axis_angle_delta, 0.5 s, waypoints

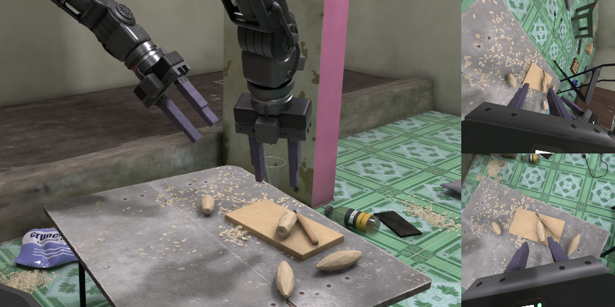R 650 -141 427, 29 17 -94, 50 -86 0, 47. L 657 69 457, 32 -64 -70, 19 -68 71, 46. Camera 11 -761 785, 62 71 -34, 76 -65 1

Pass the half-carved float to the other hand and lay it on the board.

done
